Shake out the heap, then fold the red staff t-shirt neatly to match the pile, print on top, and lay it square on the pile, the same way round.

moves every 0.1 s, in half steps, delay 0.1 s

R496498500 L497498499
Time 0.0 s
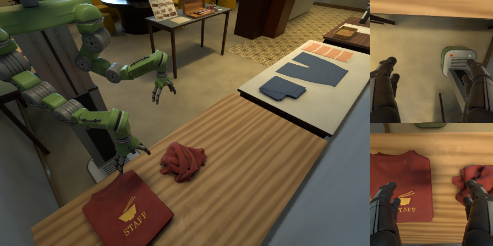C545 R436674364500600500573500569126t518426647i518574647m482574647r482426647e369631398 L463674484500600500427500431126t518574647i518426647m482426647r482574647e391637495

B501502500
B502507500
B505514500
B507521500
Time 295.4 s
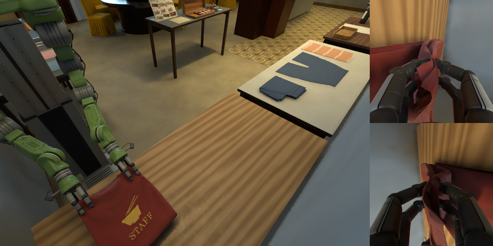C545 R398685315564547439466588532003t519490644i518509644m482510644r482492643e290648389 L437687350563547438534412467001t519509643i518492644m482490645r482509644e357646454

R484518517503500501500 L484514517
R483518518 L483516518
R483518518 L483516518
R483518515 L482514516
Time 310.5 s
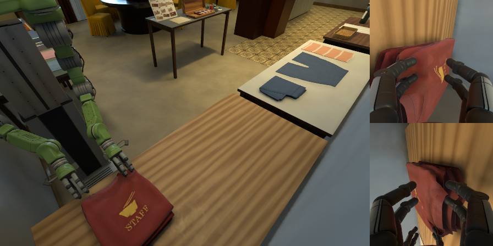C545 R379696335562550440464587535055t519465647i518535646m482535647r482464647e269648398 L426696363562550440536413465054t519535646i518465647m482465646r482535647e350647466

L513500518t500501500m500499500r500501500
L511498514
L512494512i500499500m500497500
L511488510m500497501r500501500
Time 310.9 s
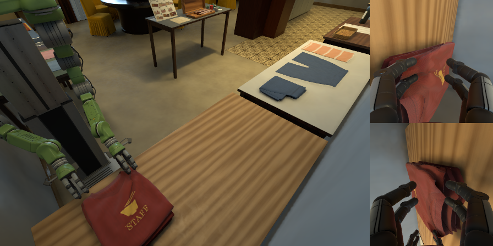C545 R379696335562550440464587535055t519465647i518535646m482535647r482464647e269648398 L429696366562550440536413465055t519536646i518464647m482465646r482535647e349647466

L508484509t500501500i500499500m500497501
L506480510m500497500r500501500
L506478510t500502500i500498500m500497500r500502500
L507478507m500498500
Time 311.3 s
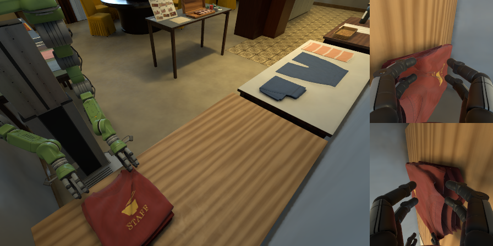C545 R379696335562550440464587535055t519465647i518535646m482535647r482464647e269648398 L431694367562550440536413465057t519536646i518464647m482463647r482536646e348646467

L507480507t500503500i500497500r500503500
L504480507
L504480507t500503500i500497500m500498500r500503500
L506480506499500498500r500503500
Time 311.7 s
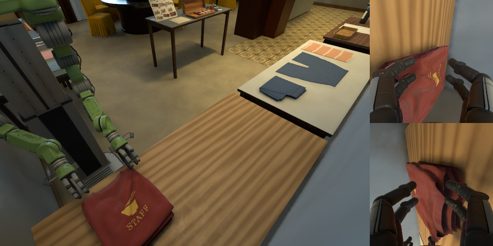C545 R379696335562550440464587535055t519465647i518535646m482535647r482464647e269648398 L432690369562550440536413465061t519539646i518462647m482461647r482538646e348645468

L504482507t500502500i500497500m500497499r500503500
L503480505497500499500t500503500i500497500r500503500
L503480505m500498500
L502486503
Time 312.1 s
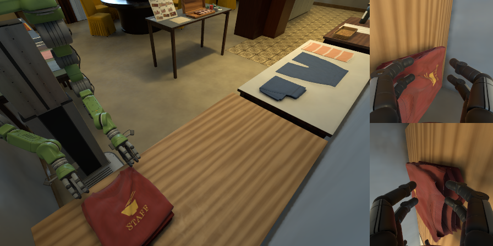C545 R379696335562550440464587535055t519465647i518535646m482535647r482464647e269648398 L434685370562549439535413466067t519542646i518458647m482458646r482542646e347644469

hold
hold
hold
B497500500
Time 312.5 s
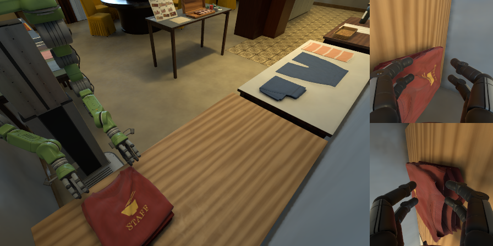C545 R379696335562550440464587535055t519465647i518535647m482535647r482464647e269648398 L434683371563549439535413466070t519543646i518457647m482457647r482543646e347644469

B487500500
B473500500
B461500500
B451500500
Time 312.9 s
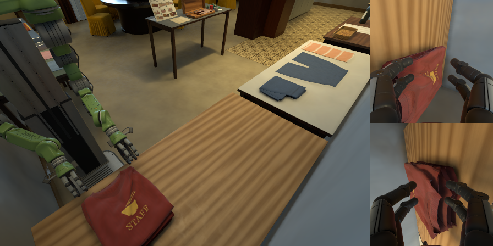C545 R375697340562551440464586535055t519465647i518535646m482535647r482464647e265648402 L430684375562549439536413466070t519543646i518457647m482457647r482543646e343644473

B444500500
B441500500
B443500499
B448500499
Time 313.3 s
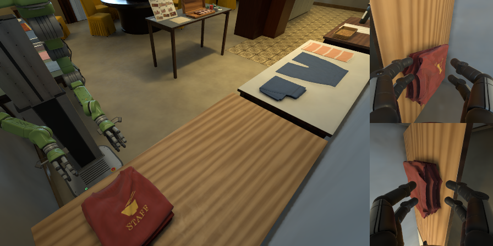C545 R355695359562550440464587535055t519465647i518535646m482535647r482464647e248648419 L410683394563548439535413466070t519543646i518457647m482457647r482543646e326644490

B456500500
B466500500
B479500500
hold
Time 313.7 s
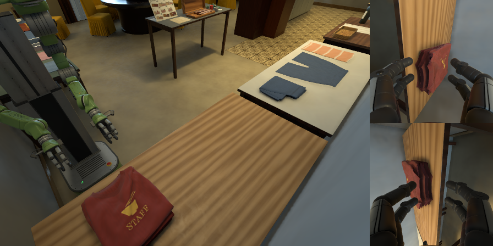C545 R342695372562550439464587535055t519465647i518535646m482535647r482464647e234648433 L398683407563548439535412466070t519543646i518457647m482457647r482543646e312644503

hold
hold
hold
hold
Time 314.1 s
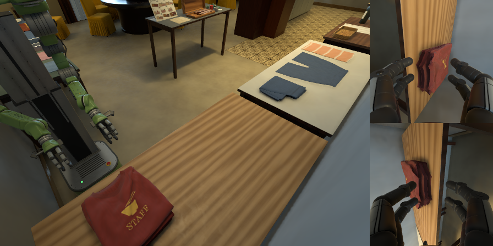C545 R343696371562550440464586535055t519465647i518535646m482535647r482464647e233648434 L398684406562549439535413466070t519543646i518457647m482457647r482543646e311644504

hold
hold
hold
hold
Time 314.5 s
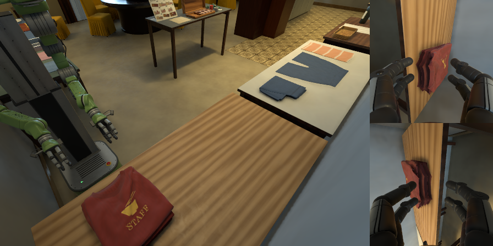C545 R342695372562550440464587535055t519465647i518535646m482535647r482464647e233648434 L397683407563549439535413466070t519543646i518457647m482457647r482543646e311644505

hold
hold
hold
hold
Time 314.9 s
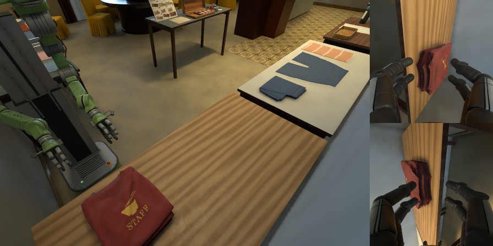C545 R343696371562550440464587535055t519465647i518535646m482535647r482464647e233648434 L398683406562549439535413466070t519543646i518457647m482457647r482543646e311644505

hold
hold
hold
hold
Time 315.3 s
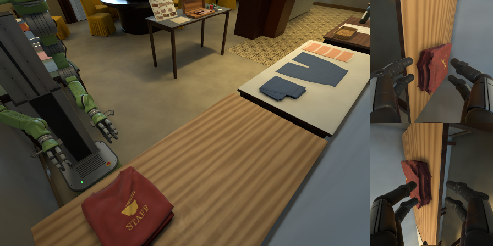C545 R343696371562550440464587535055t519465647i518535646m482535647r482464647e233648434 L398683407562549439535413466070t519543646i518457647m482457647r482543646e311644505

hold
hold
hold
hold
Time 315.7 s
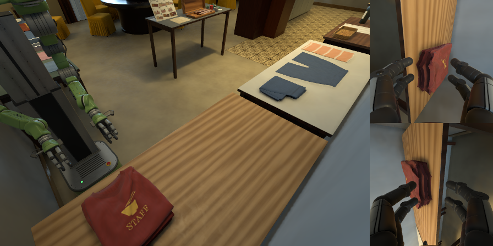C545 R343696371562550440464587535055t519465647i518535646m482535647r482464647e233648434 L398683406562549439535413466070t519543646i518457647m482457647r482543646e311644505

hold
